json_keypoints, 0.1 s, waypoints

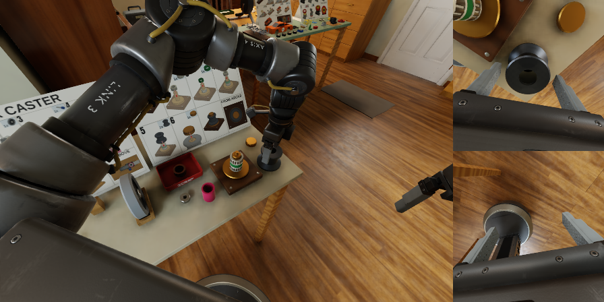R 392 -324 939, 0 0 -100, 0 -100 0, 110. L 558 7 842, 0 0 -100, 97 -24 0, 90. Base. Head 18 48. Camera 126 24 1288, 64 21 -74, 31 -95 0
{"right": {"points": [392.3, -324.3, 1059.0, 392.2, -259.3, 939.0, 392.1, -389.3, 939.0]}, "left": {"points": [557.9, 7.3, 962.3, 611.1, -6.0, 842.3, 504.5, 20.4, 842.4]}, "base": [0.0, 0.0, 0.000], "head": [0.314, 0.838]}

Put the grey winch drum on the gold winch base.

{"right": {"points": [391.7, -324.2, 1058.5, 391.6, -259.2, 938.4, 391.6, -389.2, 938.5]}, "left": {"points": [558.0, 7.0, 957.3, 610.8, -7.2, 837.2, 504.7, 21.0, 837.4]}, "head": [0.299, 0.839]}
